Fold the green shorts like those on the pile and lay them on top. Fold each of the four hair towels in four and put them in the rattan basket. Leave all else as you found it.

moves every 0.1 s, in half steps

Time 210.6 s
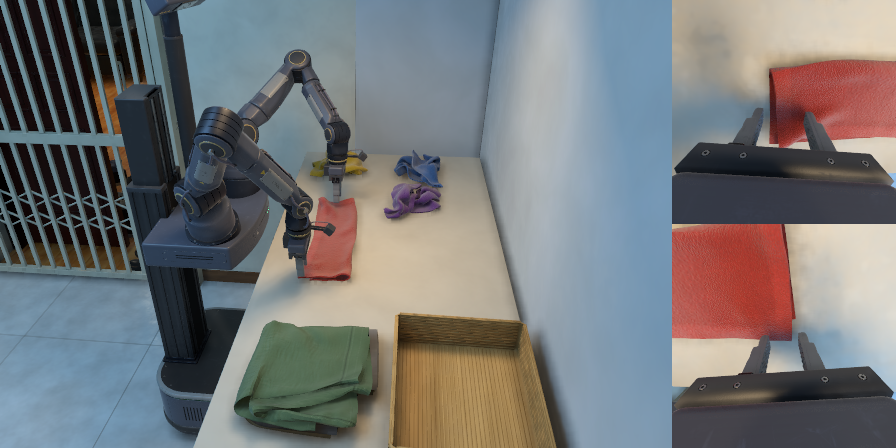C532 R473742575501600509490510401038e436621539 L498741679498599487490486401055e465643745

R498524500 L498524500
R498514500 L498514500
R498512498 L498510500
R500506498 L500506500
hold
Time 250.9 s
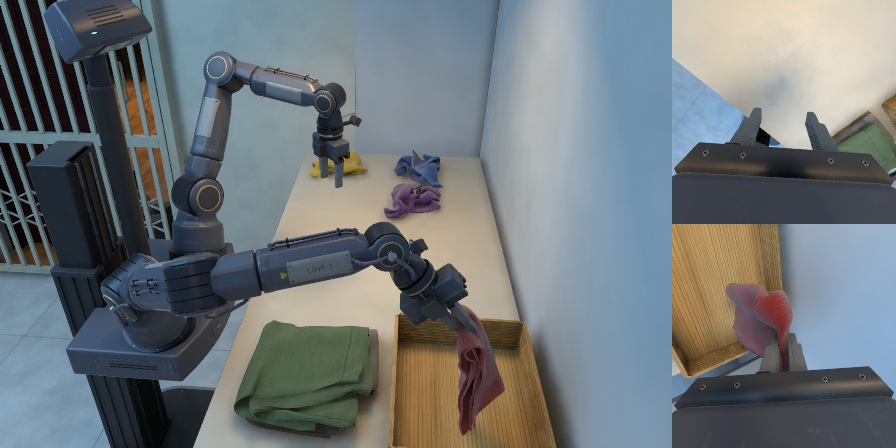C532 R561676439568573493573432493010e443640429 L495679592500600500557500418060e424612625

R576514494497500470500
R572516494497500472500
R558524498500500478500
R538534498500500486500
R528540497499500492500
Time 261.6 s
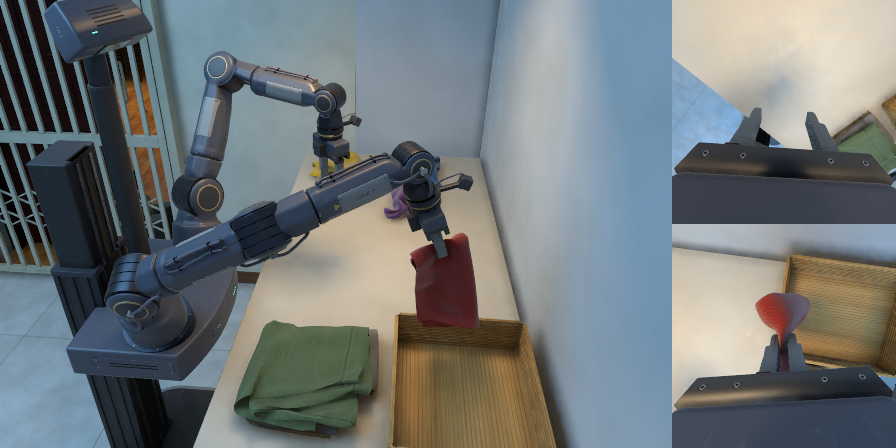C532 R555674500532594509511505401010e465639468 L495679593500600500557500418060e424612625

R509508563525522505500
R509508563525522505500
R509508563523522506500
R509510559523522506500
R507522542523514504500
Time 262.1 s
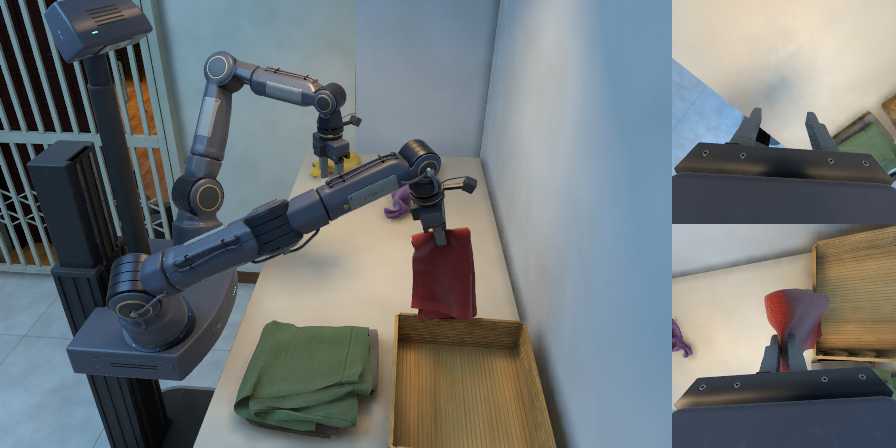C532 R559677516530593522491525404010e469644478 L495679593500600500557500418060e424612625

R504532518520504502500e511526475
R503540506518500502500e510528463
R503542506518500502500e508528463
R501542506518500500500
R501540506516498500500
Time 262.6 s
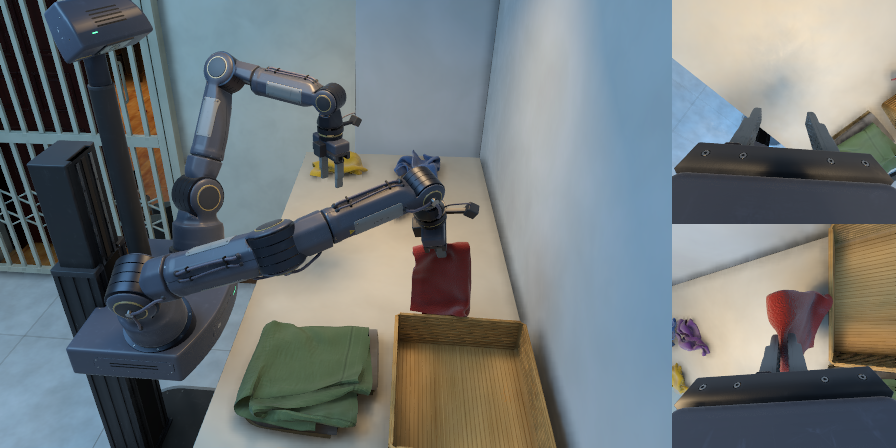C532 R560688518529589536490540409010e471650470 L495679593500600500557500418060e424612625

R500524502510498501500
hold
hold
R496496500
hold
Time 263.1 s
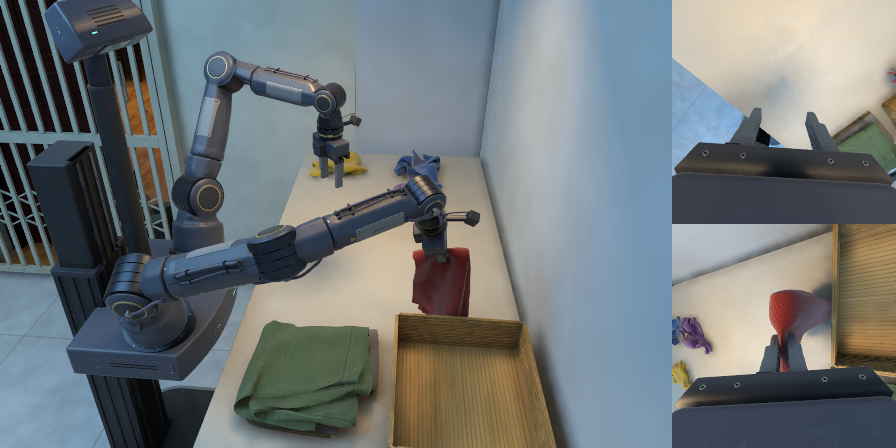C532 R560690519528588538491542410010e472652468 L495679593500600500557500418060e424612625

R498498498502500500500
R498498498
hold
R499500488504500500500
R499504472510500499500
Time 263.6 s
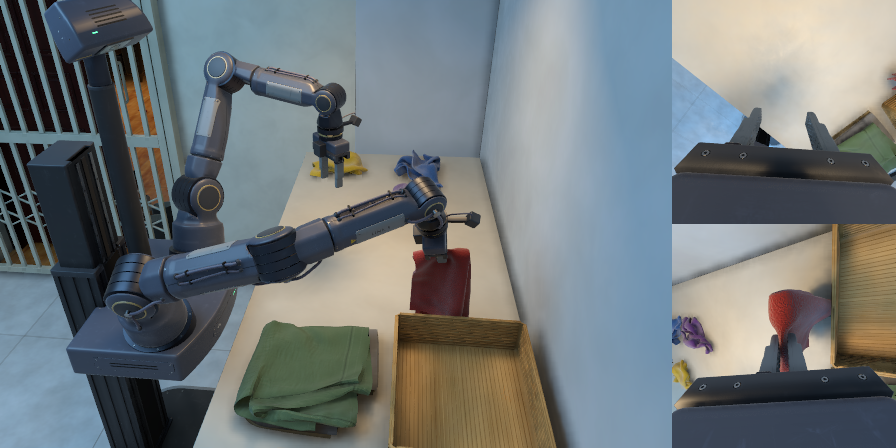C532 R560690517528587540491544410010e472652467 L495679593500600500557500418060e424612625

R500506460514500500500
R499506458514498500500
R500508460514498500500
R500508460514498500500
R500508460512498501500
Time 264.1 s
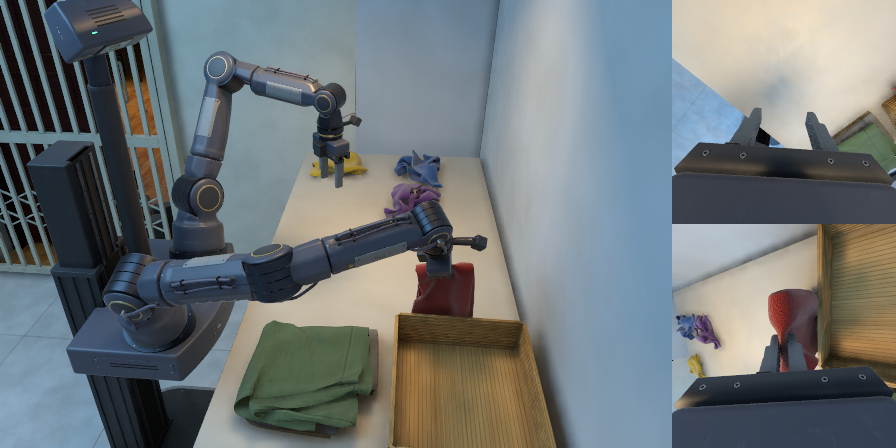C532 R561693507527582550492554416010e470656457 L495679593500600500557500418060e424612625

R500506460512500501500
R498510460512500501500
R495514458510500501500
R493516458508500499500
R493516458506500499500
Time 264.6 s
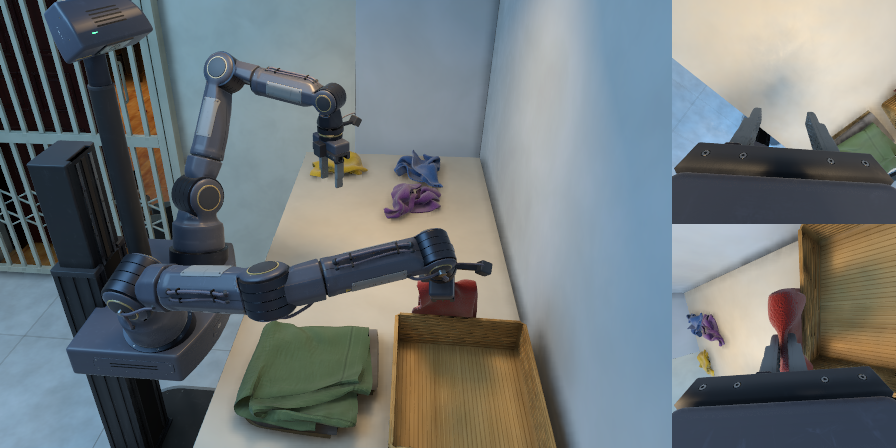C532 R560696496527578556492560420010e468660449 L495679593500600500557500418060e424612625

R493514458506500499500e495524472
R493516458508500499500
R493518456508500499500
R493516456508500499500
R495510470
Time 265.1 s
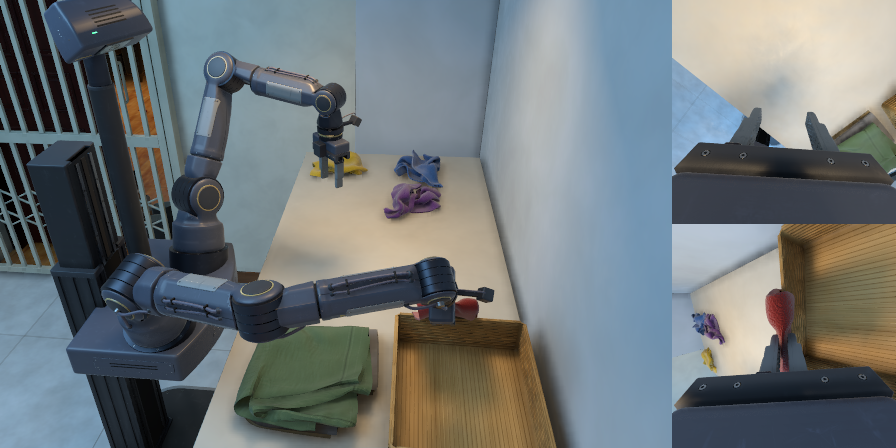C532 R559701486527575561492564424010e466665442 L495679593500600500557500418060e424612625

R496504486
hold
hold
hold
hold
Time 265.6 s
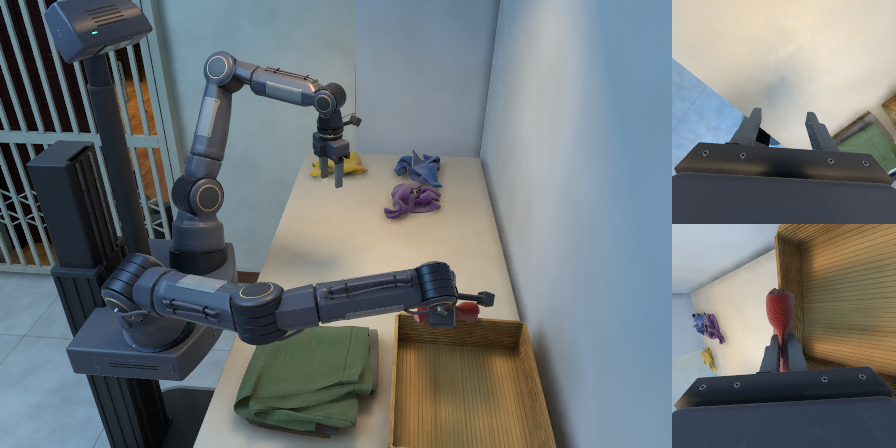C532 R559701485527575561492564424010e466665441 L495679593500600500557500418060e424612625

hold
hold
hold
hold
hold
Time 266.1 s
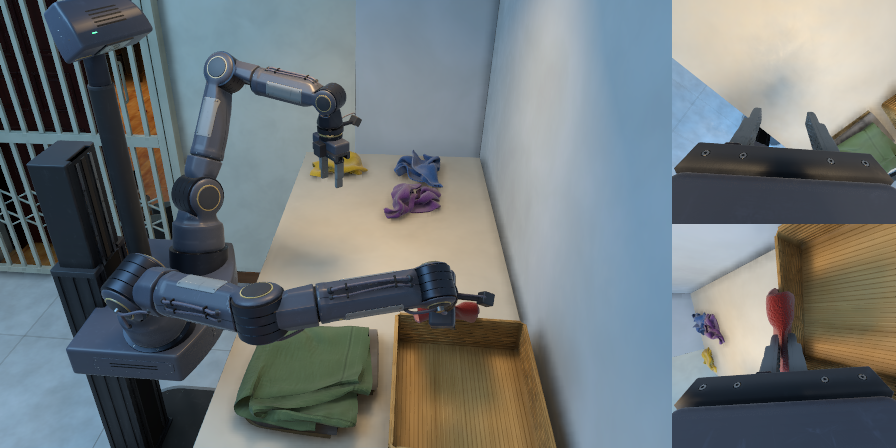C532 R559701485527575561492564424010e466665441 L495679593500600500557500418060e424612625

hold
R496508484
R495520470
R494526462
R494526464
R494524464
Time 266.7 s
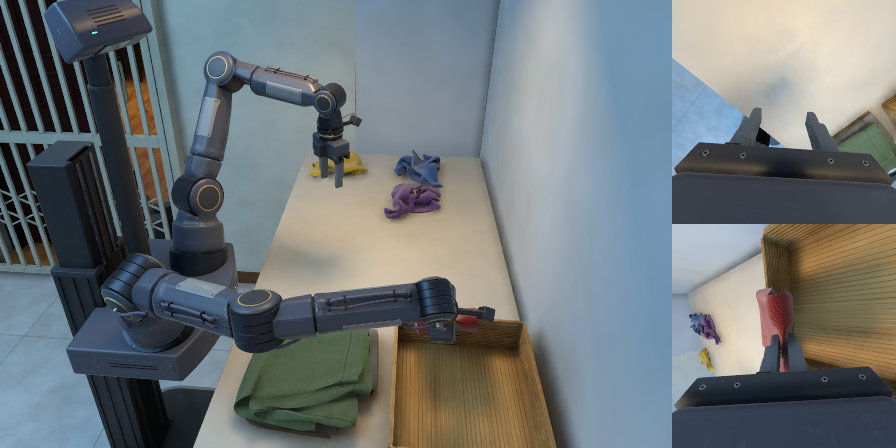C532 R559706478527575561492564424010e464668438 L495679592500600500557500418060e424612625

R494524464
R494524464
R494526464
R495526468498500500500
R495528472496500500500
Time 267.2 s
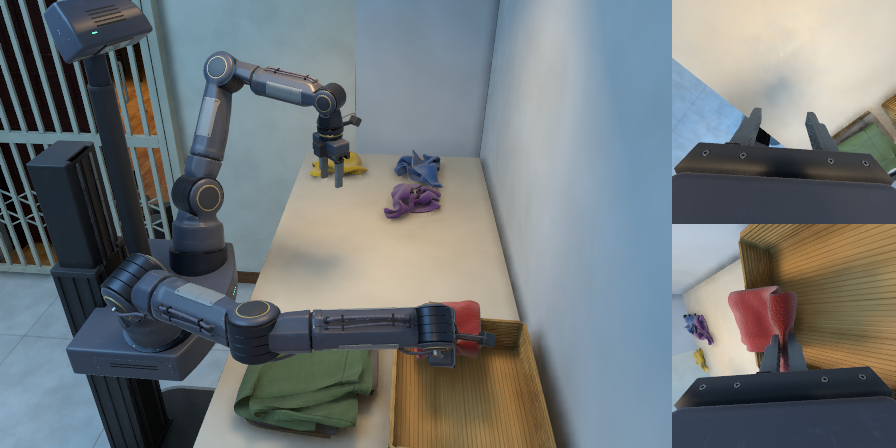C532 R558713469527575560492564424010e463672435 L495679592500600500557500418060e424612625

R495528474496500500500
R495528472496500500500
R495528472496500500500
R495528474496500500500
R495528474496500500500
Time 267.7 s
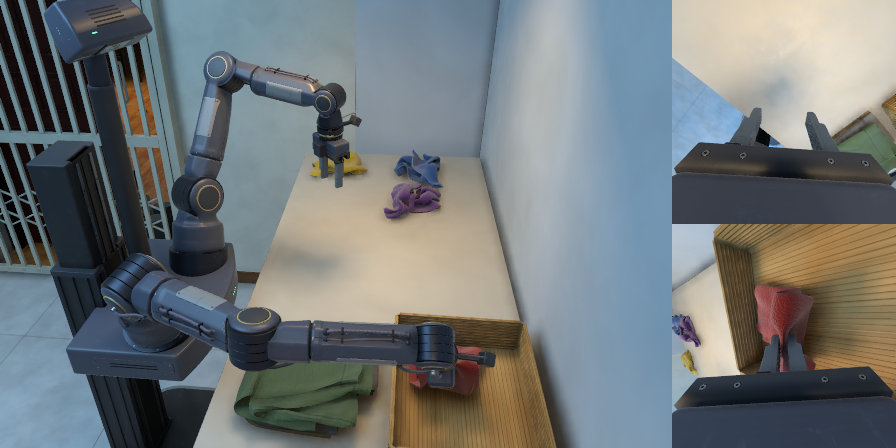C532 R557721462526578557492561421010e463675434 L495679592500600500557500418060e424612625

R495528474494500501500
R495532474492500499500
R495532476488500499500
R495534476486500502500
R496534478486500502500
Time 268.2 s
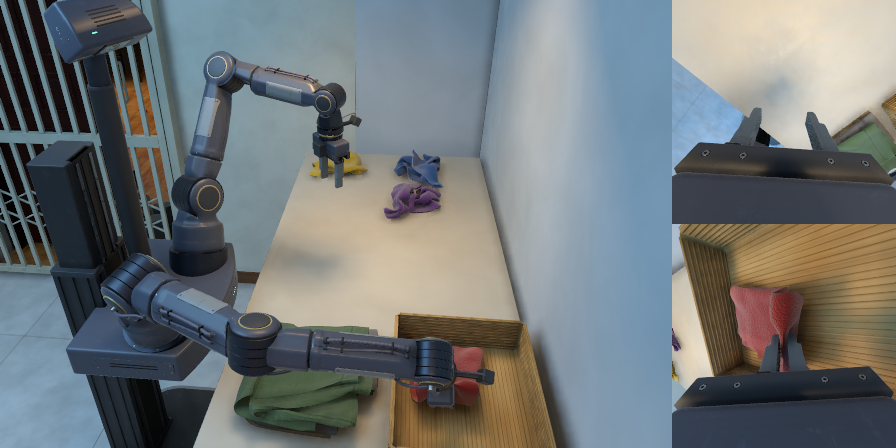C532 R556730456526582551492554416010e463677434 L495679592500600500557500418060e424612625

R495534476486500502500e500516502
R495530476486502502500
R496518486
R497508494496500500500
hold
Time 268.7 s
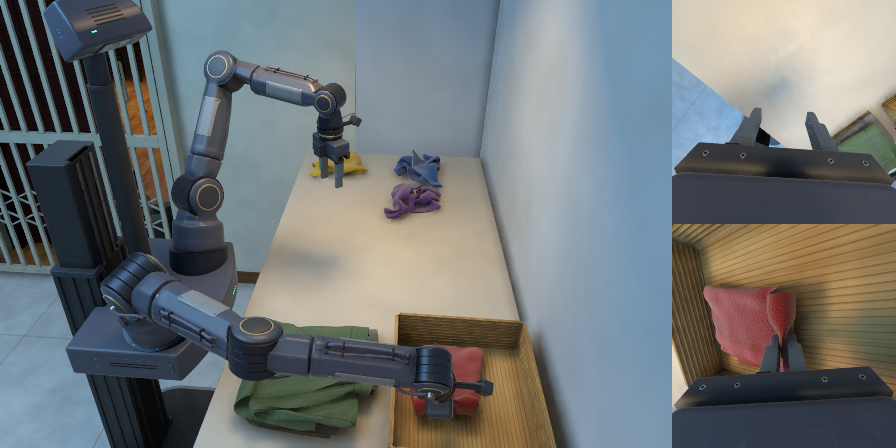C532 R556736451525586544491547412010e463679434 L495679592500600500557500418060e424612625

hold
hold
hold
R498496502
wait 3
R497502490
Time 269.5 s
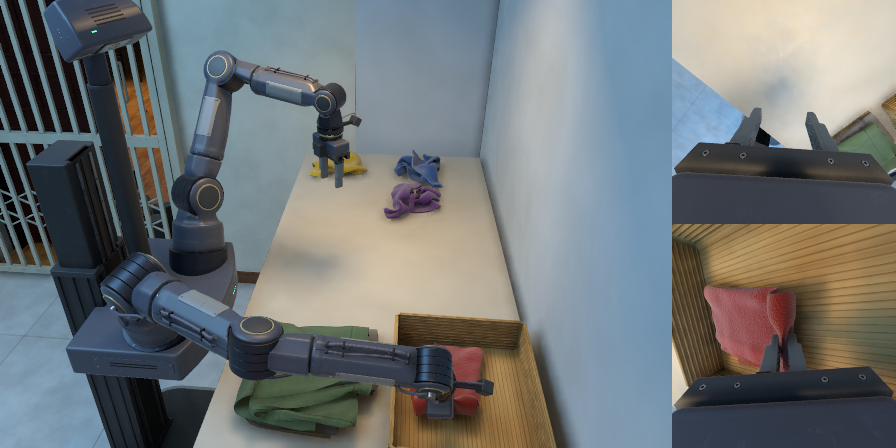C532 R556736451525586544491547412010e463679434 L495679592500600500557500418060e424612625

R496508480
R493512475
R494510479
R496504486
R497502494
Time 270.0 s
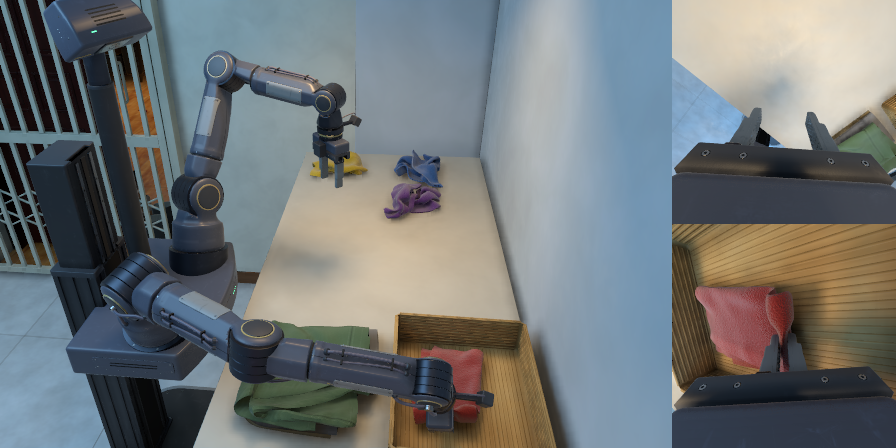C532 R555738447525586544491548412010e463681434 L495679592500600500557500418060e424612625

hold
hold
R498498500
R498498500500500500530
hold
hold
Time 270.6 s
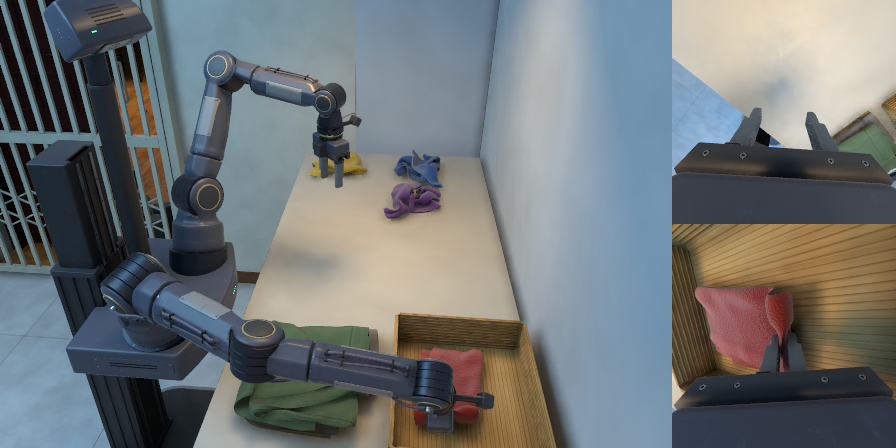C532 R555739446525586545491548413014e463681434 L495679592500600500557500418060e424612625

hold
hold
hold
hold
R498496498496500500500
R498496496
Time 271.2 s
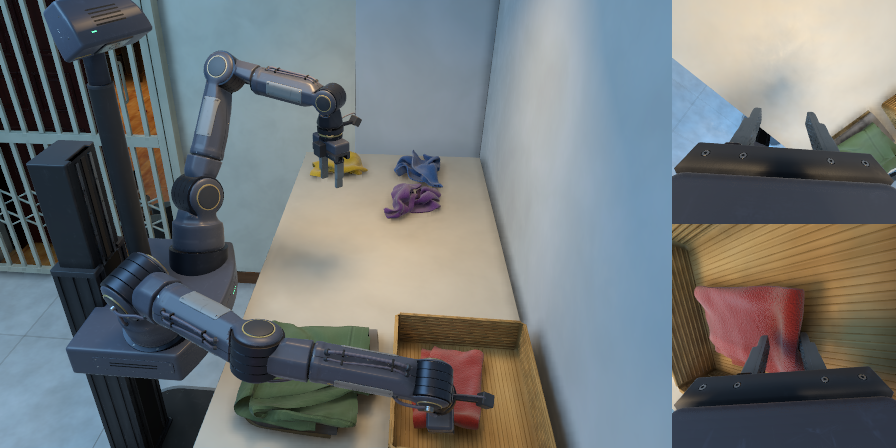C532 R555739446525587543491547412040e463681434 L495679592500600500557500418060e424612625

R498494496496500498500
R497494492494500499500
R496486484490500501500
R496480478486500502500
R495476476484500502500
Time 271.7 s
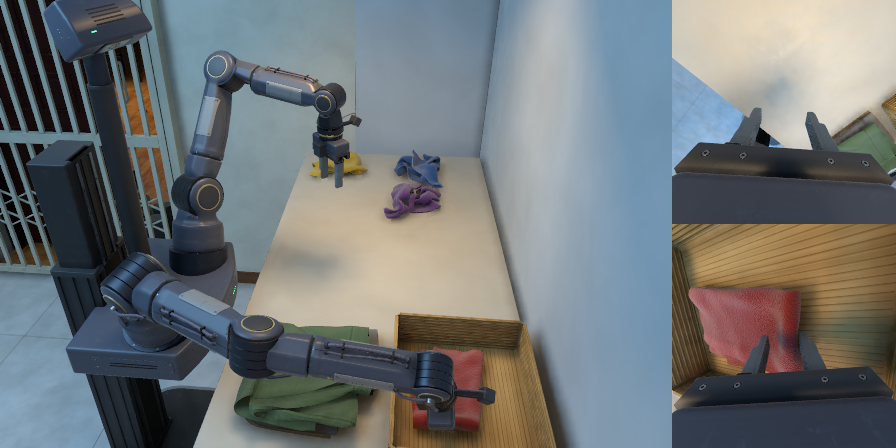C532 R555736443525590537491540409040e463678434 L495679592500600500557500418060e424612625

R495476476484500502500
R495474476484500502500
R493472477484500502500
R488456483484500502500
R481438494484500502500
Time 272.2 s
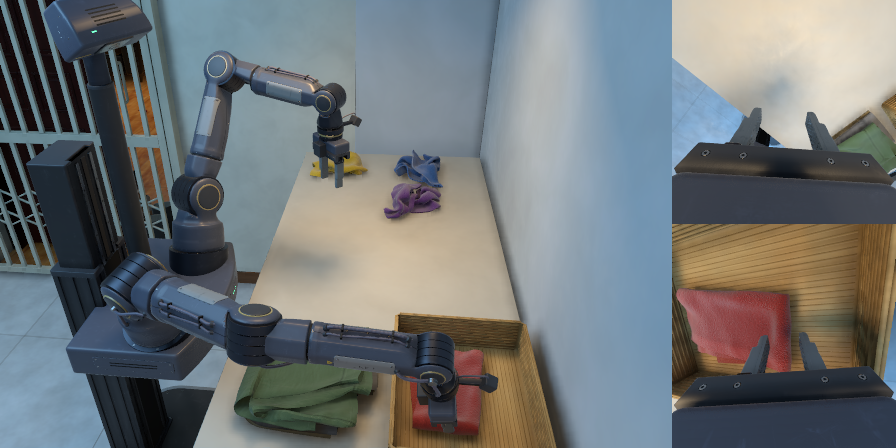C532 R554729437523594524490527404040e462671434 L495679592500600500557500418060e424612625

R480428498484500500500
R478426502486500502518
R481432526489500505500
R481440550489500507535e502462522
R481444566489498509500
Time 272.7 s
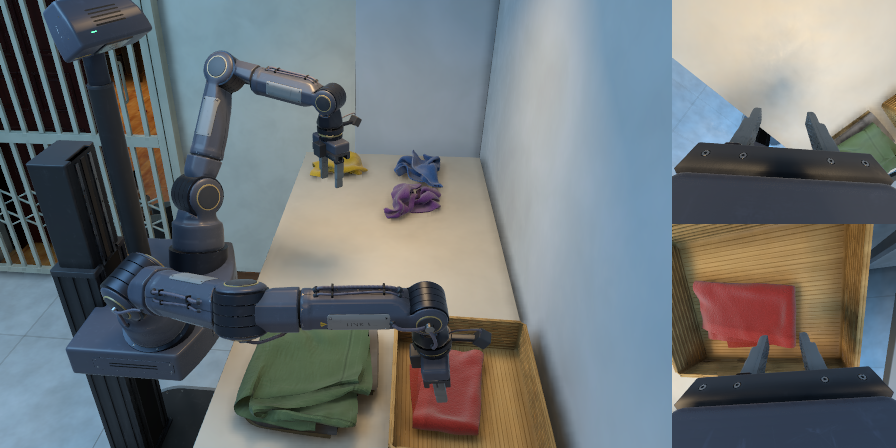C532 R549712442520597512490514402048e459657435 L495679592500600500557500418060e424612625

R481446566489498509540
R481442566489500509530
R481444564489500509534
R481444564489500511500
R483448560489498509500
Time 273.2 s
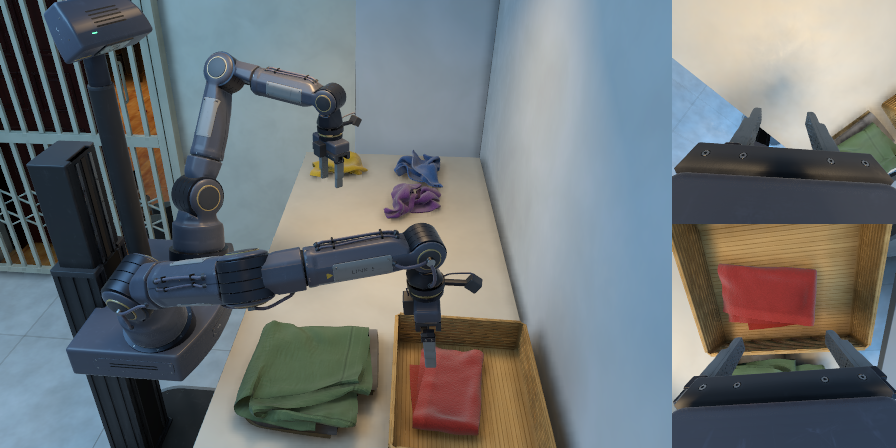C532 R545698459512599502489504401110e461647445 L495679592500600500557500418060e424612625

R488466540
R494488515498500502500
R498498500
hold
hold
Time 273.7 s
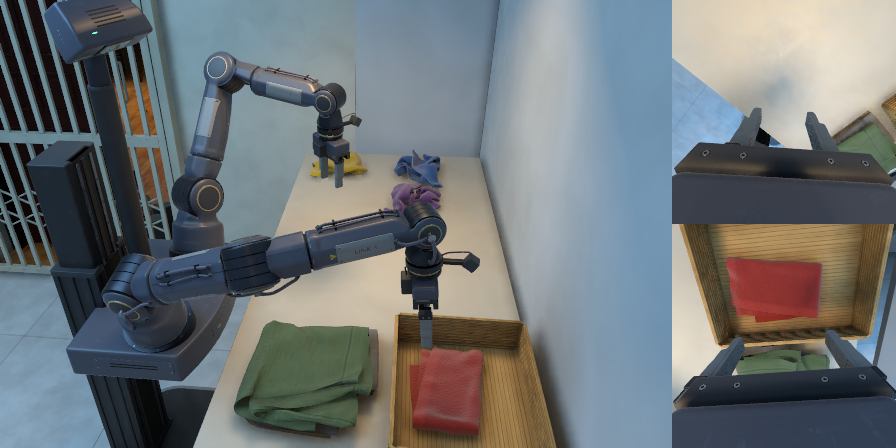C532 R544693464509600499490500401110e462645449 L495679593500600500557500418060e424612625

hold
hold
R498500498
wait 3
R517536504499502494483
R537572508497506488465
R547592509496508484500e522546498
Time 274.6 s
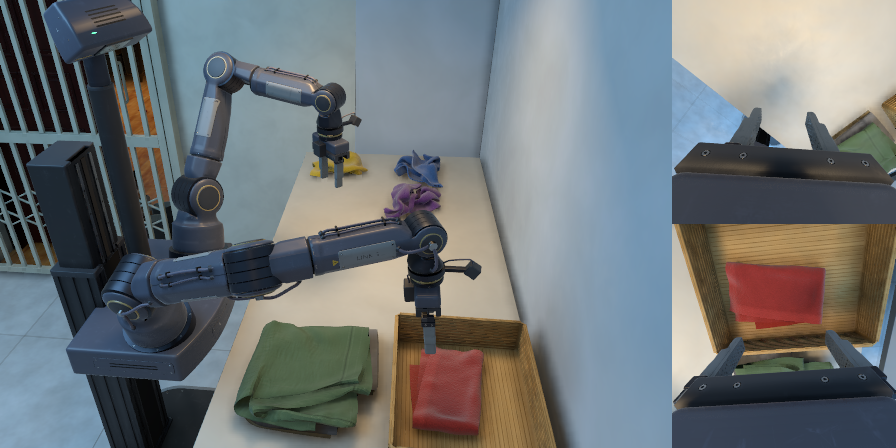C532 R548701465512599498488500401110e464648449 L495679593500600500557500418060e424612625

R549588509498508482460
R547586507498506482461
R547586507498506484460
R547586509498508484473
R545584509496508484500
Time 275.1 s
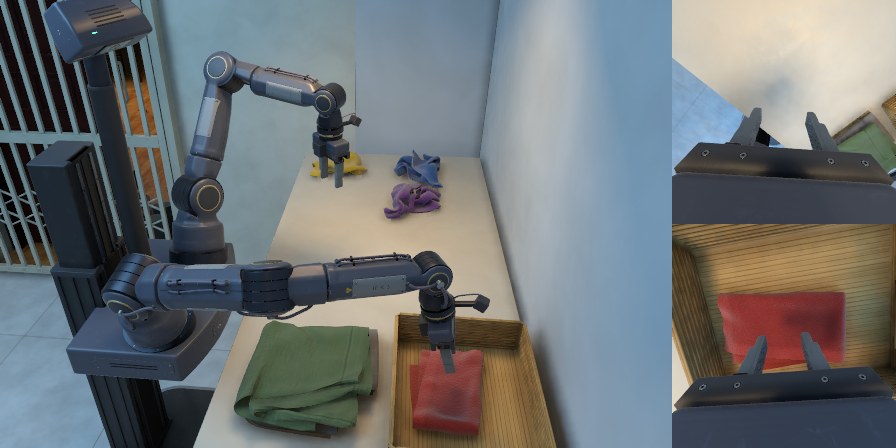C532 R561724467526596495481500402040e469660451 L495679593500600500557500418060e424612625

R527562505
R508542501499500494500
R498530498e501522490
R496528498
R498530500
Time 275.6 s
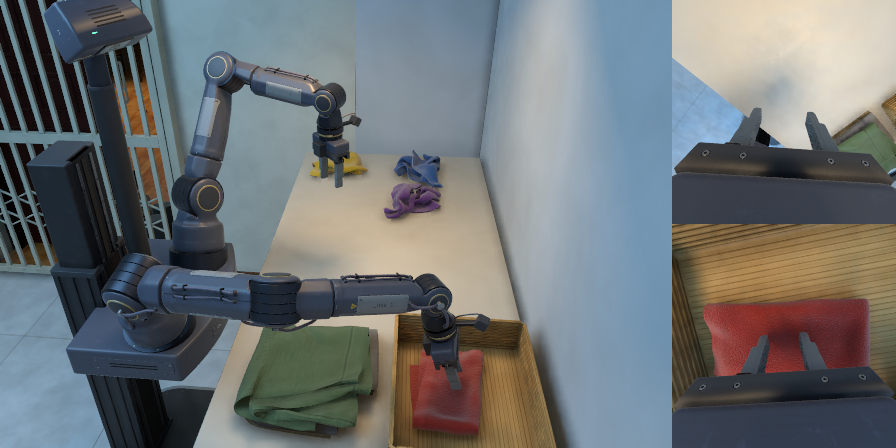C532 R564737467531595494480500402040e471667452 L495679593500600500557500418060e424612625

R498528498
R498518486
R499504472
R500500462
R502500462
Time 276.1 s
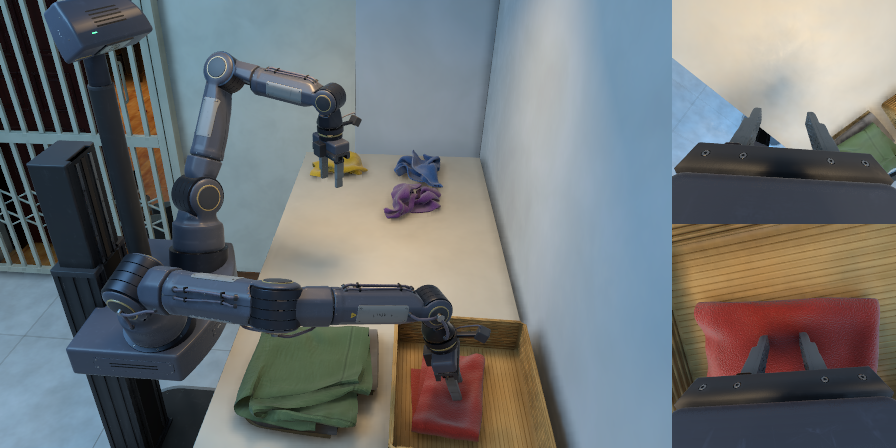C532 R565740463531595494480500402040e471670450 L495679593500600500557500418060e424612625

R502500464
R500500464
R500500464
R500498466
R500486482
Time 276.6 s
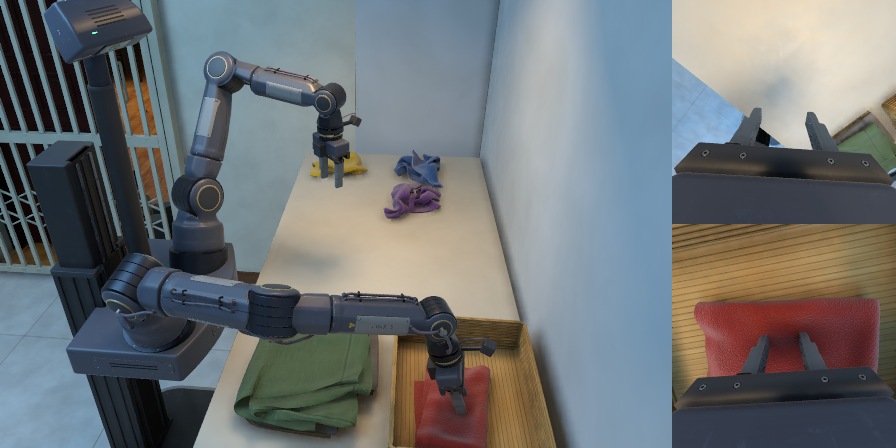C532 R565740454531595494480500402040e470671448 L495679593500600500557500418060e424612625

R500472498
R499462508
R500460514
R502460532
R504462554
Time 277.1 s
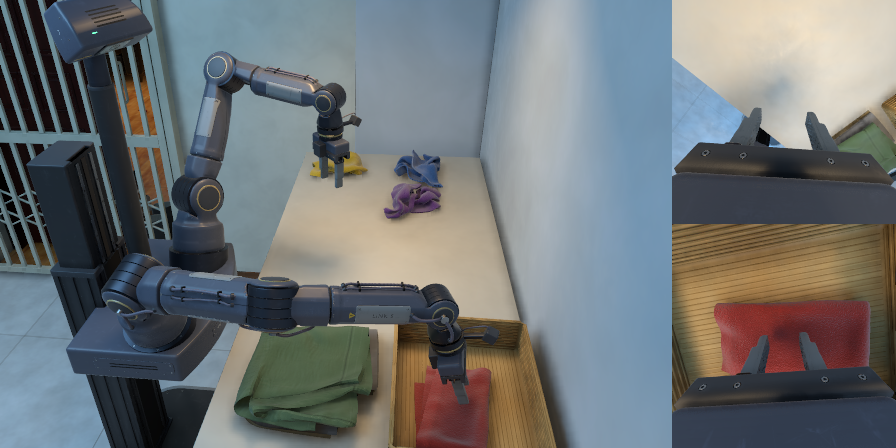C532 R566732456531595494480500402040e470667450 L495679592500600500557500418060e424612625

R503462568
R503462568e514492539
R503462568
R503466564
R502478540
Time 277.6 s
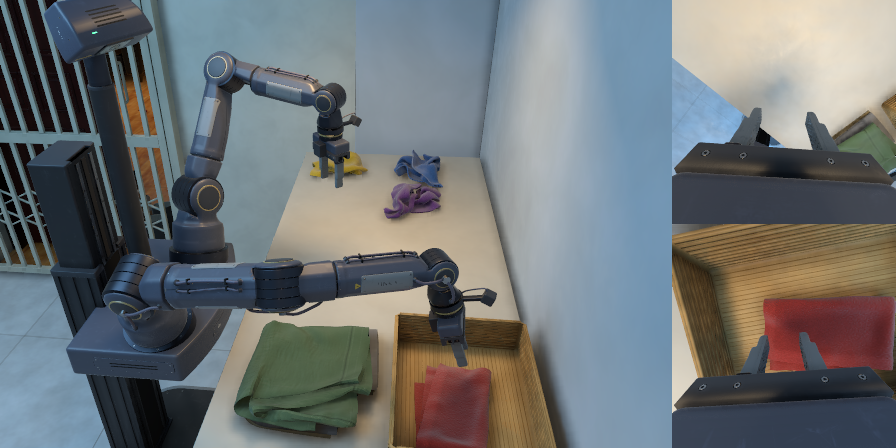C532 R567723474531595494480500402040e473663459 L495679593500600500557500418060e424612625

R500490514
R498500498
hold
R498502500
R500518502496502500500
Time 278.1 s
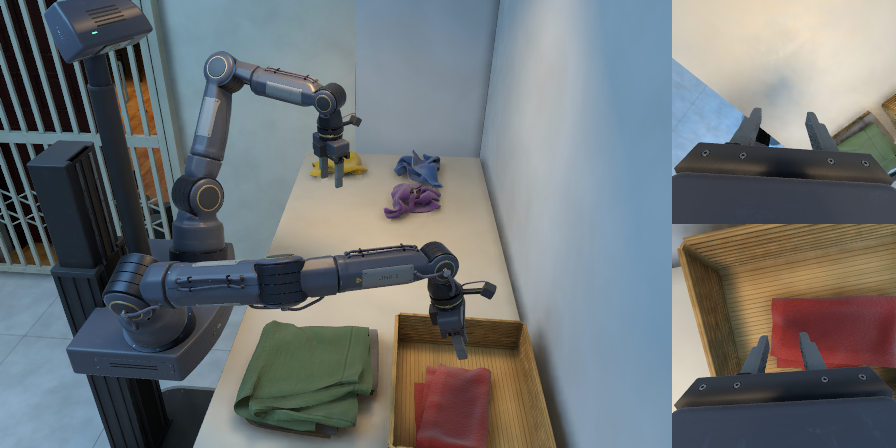C532 R568722476531595494480500402040e473663461 L495679593500600500557500418060e424612625

R504536504492502503503
R507548507490502503500
R507548505490502501500
R505546506492502501500
R505546506492500501500
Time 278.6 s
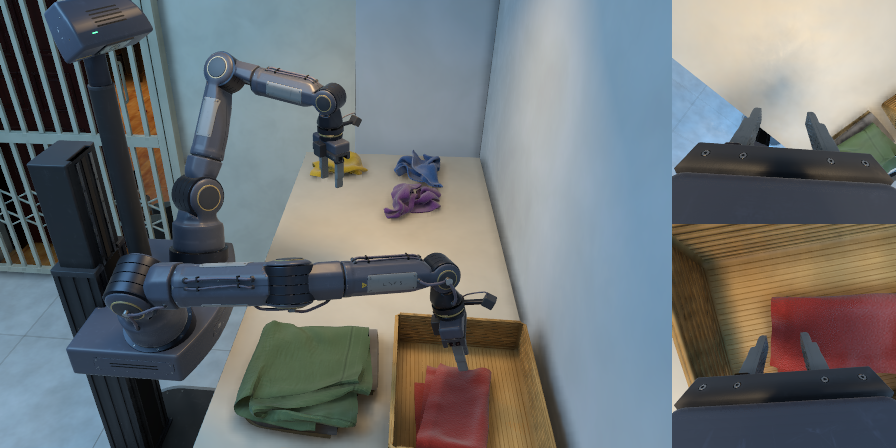C532 R570734477528595486478492403043e477670468 L495679593500600500557500418060e424612625

R502536504494500501500
R500526502
R498518498
R496518498
R498518498
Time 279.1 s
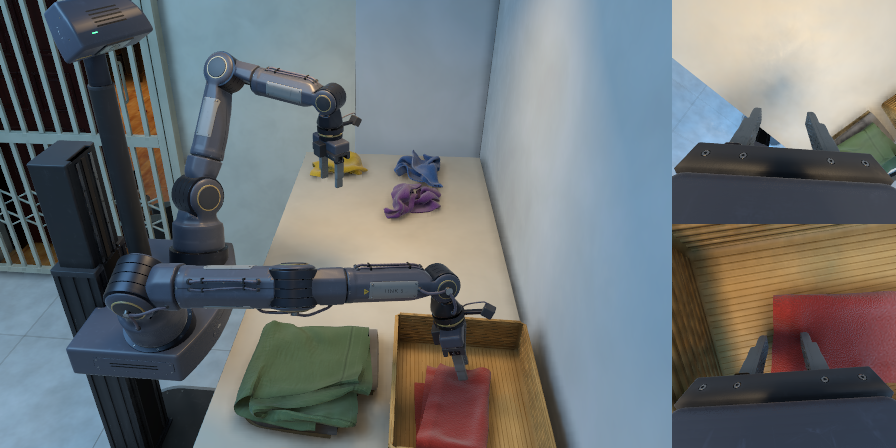C532 R570741478528595484478490403043e478675471 L495679593500600500557500418060e424612625

R498516498
R496512500
hold
R496506500
hold
R496506500502500500494
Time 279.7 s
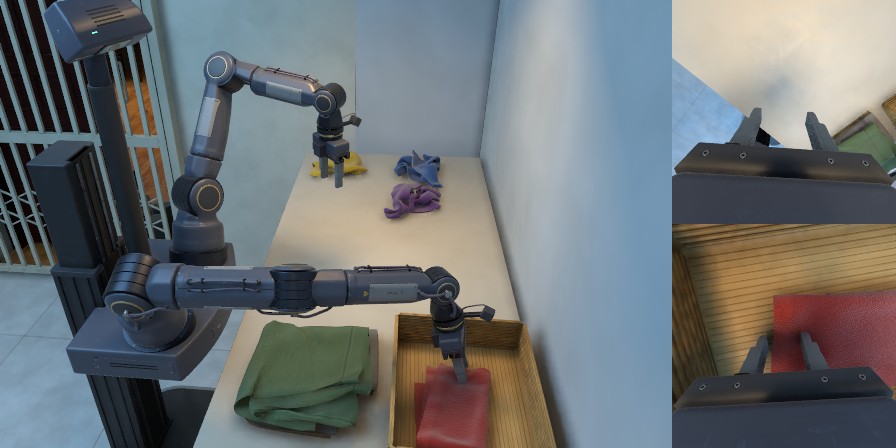C532 R570743478528594483478489403044e478676472 L495679593500600500557500418060e424612625

hold
hold
hold
R496506502502500502493
R496506500500500502500
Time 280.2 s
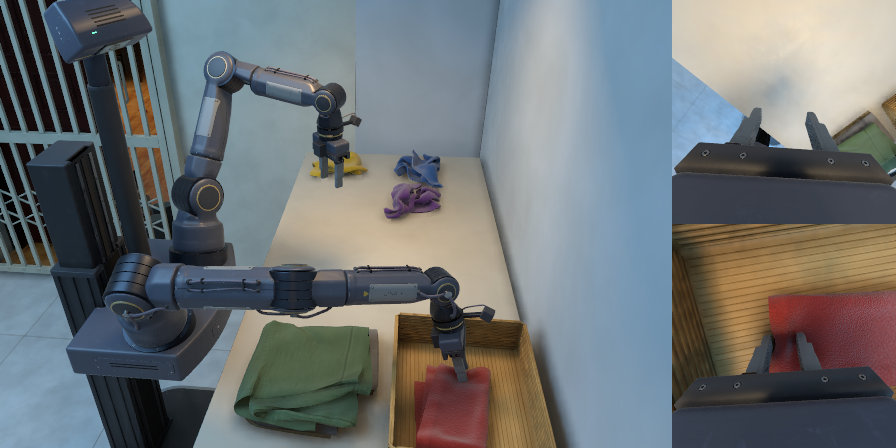C532 R570743477528594483478489403031e478676472 L495679593500600500557500418060e424612625

R496506498498500502493
R496506496
R496506496498500500493
R493506493496500500500
R493508495496500502494
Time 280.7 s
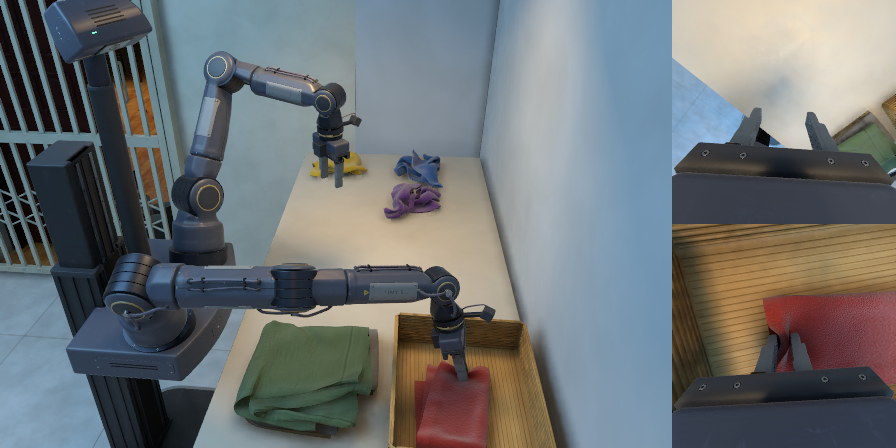C532 R570742476528594479478485404018e478676472 L495679593500600500557500418060e424612625

R495508492498500502500
R495508492500500502496
R493508491
R493510491
R493510491500500500500
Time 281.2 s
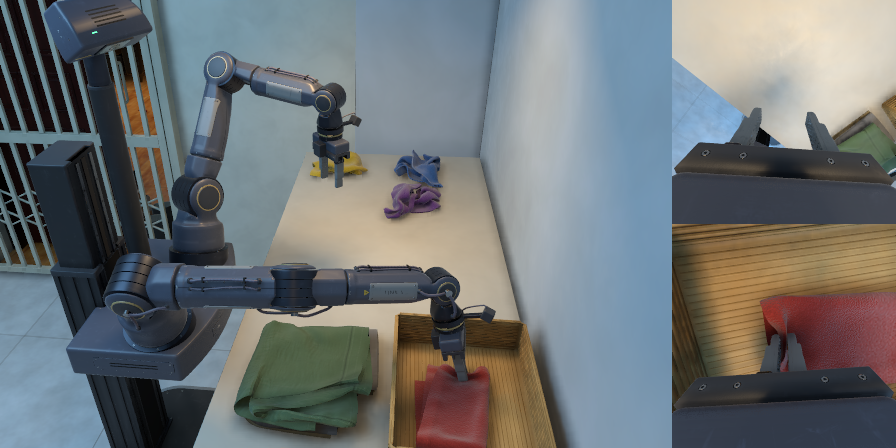C532 R570743475527594478478484404009e478676472 L495679593500600500557500418060e424612625

R495510490
hold
R495510492
hold
hold
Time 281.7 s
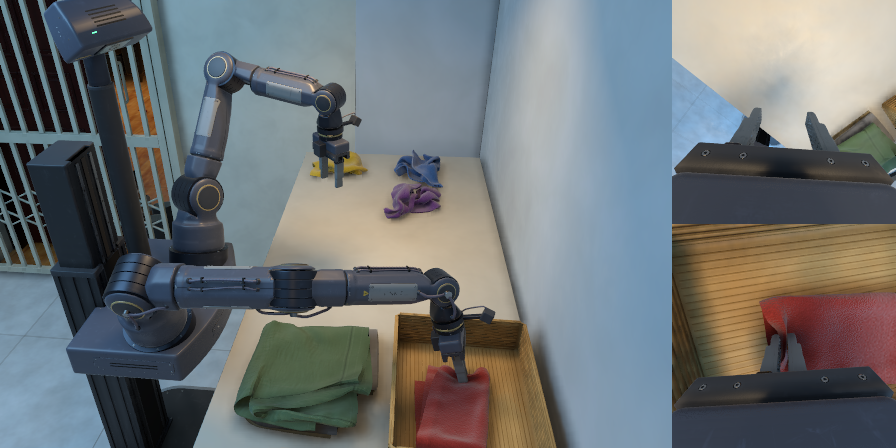C532 R570743474527594478478484404009e478675471 L495679593500600500557500418060e424612625

hold
R492496501504500500500
R489482507508500499500
R489470509510500497500e493476469
R489462513510500497500
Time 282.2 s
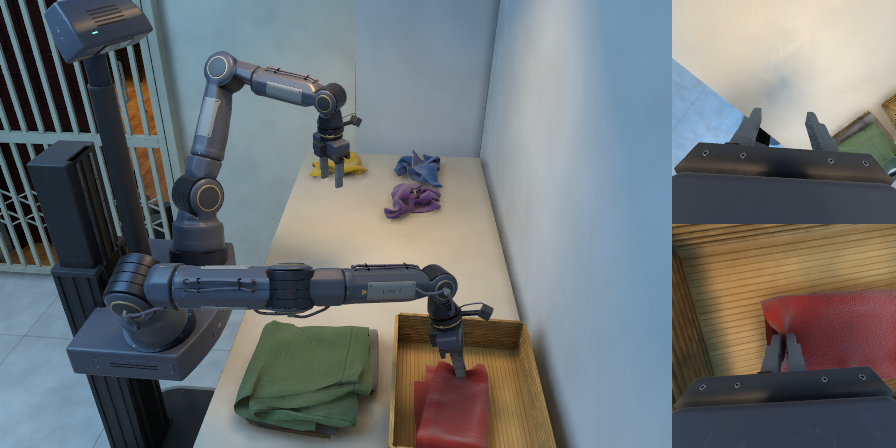C532 R568739475529594483478489403008e476672467 L495679593500600500557500418060e424612625

R492454519508498497495
R495452527
R497450530500498500500
R497450527500498500500
R495450511502496500500
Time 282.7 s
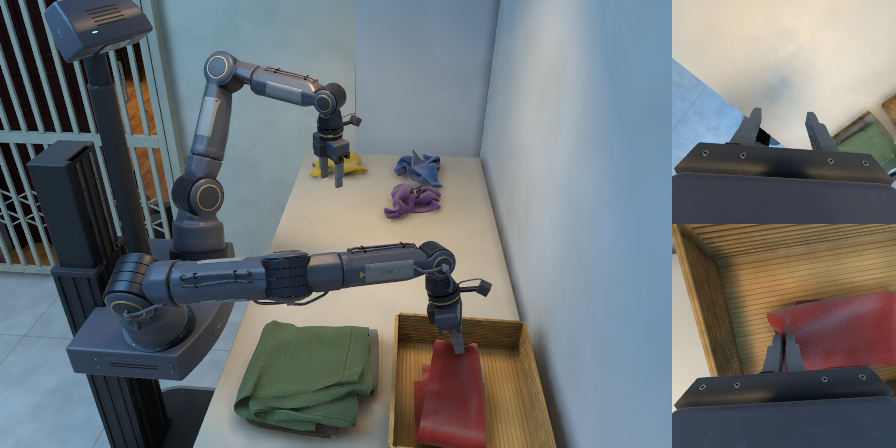C532 R568727482530594485479491403005e475665467 L495679593500600500557500418060e424612625

R493448491
R490452481504496500500
R490450479
R490450479504496502500
R490452479504496502500
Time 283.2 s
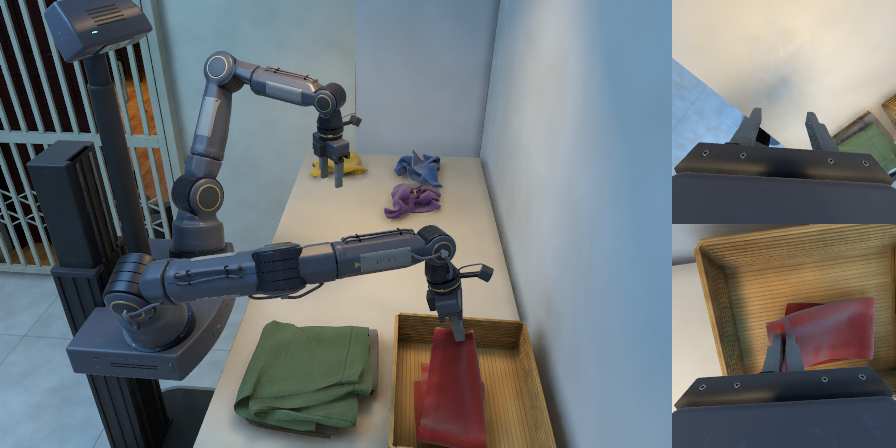C532 R566714477530595489483494402005e473658463 L495679593500600500557500418060e424612625

R488456467504496498500
R487464453504496496500e481484456
R486466445504494496500e478488450
R486466445504494498500
R486464447504494496500
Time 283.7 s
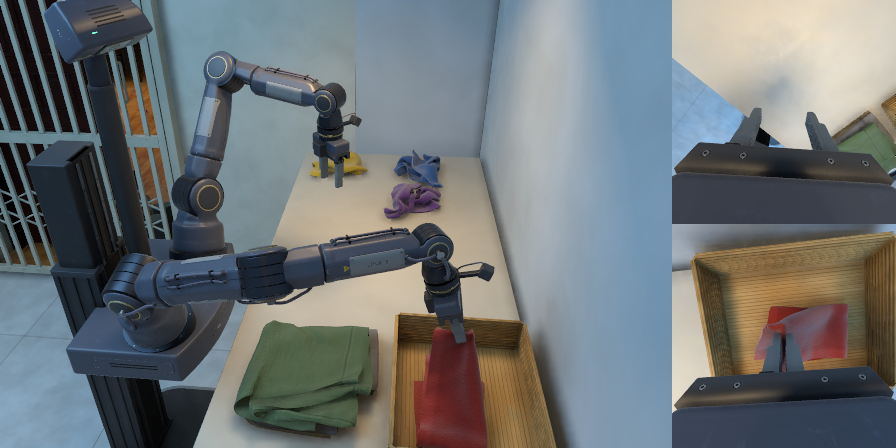C532 R563705465533594493487497401005e468653453 L495679592500600500557500418060e424612625

R486466447504496496500
R488464445504496496500
R486468445504496498500
R485478441502496498500
R485492439
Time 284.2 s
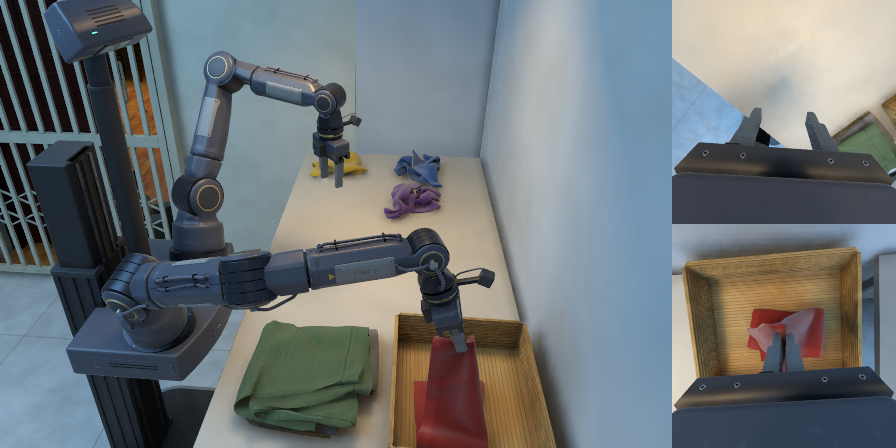C532 R560698451536593496490500400005e462649444 L495679593500600500557500418060e424612625

R487498437500500498500
R487498433
R485498433500500498500e485510470
R485500435
R485500435
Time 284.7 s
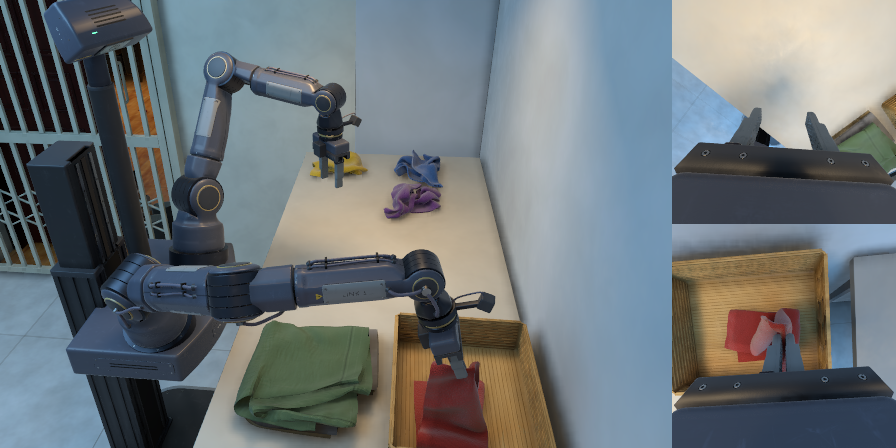C532 R557698434537593496490500401005e457650437 L495679592500600500557500418060e424612625

R485498439500500498500
R490498461
hold
hold
hold
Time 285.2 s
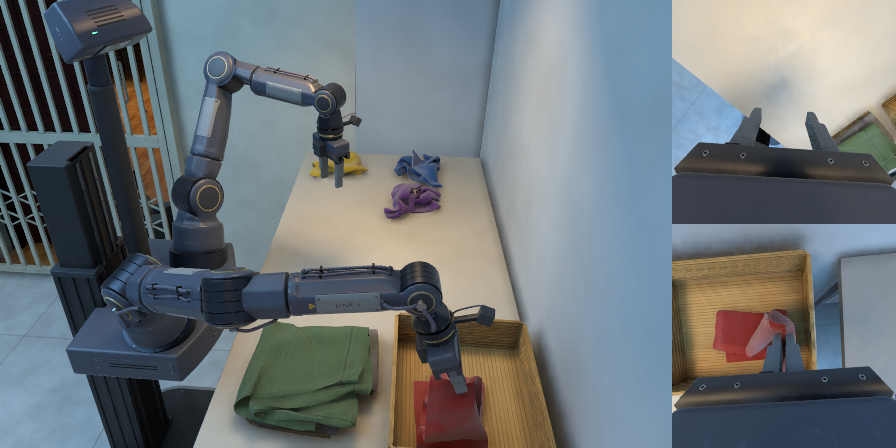C532 R555698427537593496490500401005e455651434 L495679592500600500557500418060e424612625

hold
hold
hold
hold
hold
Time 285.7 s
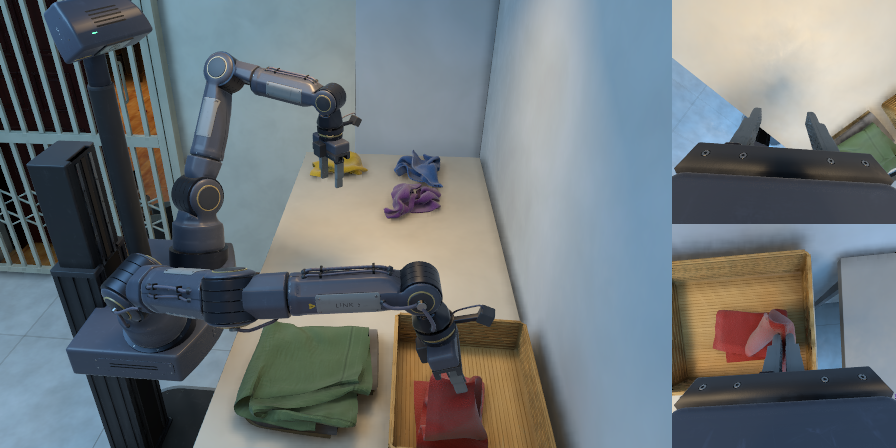C532 R555698427537593496490500401005e455651434 L495679592500600500557500418060e424612625

hold
hold
hold
hold
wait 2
R498464518499502494500
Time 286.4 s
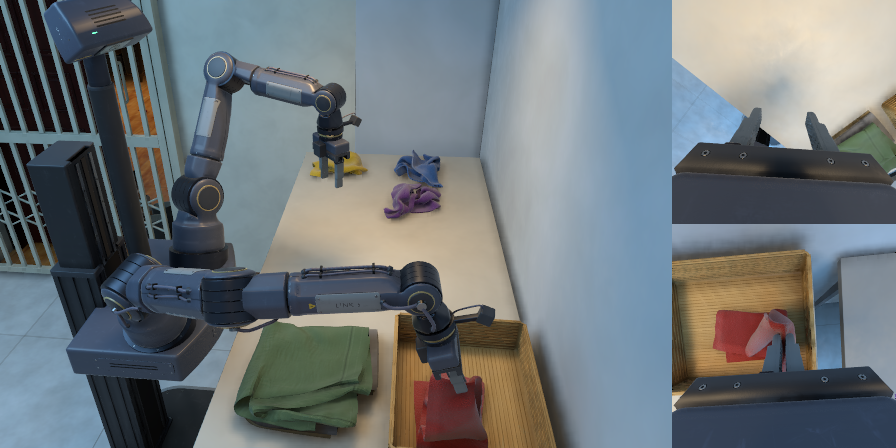C532 R555698427537593496489500401005e455651434 L495679592500600500557500418060e424612625

R498430534498504486500
R497408545498504482500
R497412543498504482500e476458505
R499414542498506482500e481462508
R497412543498506482500
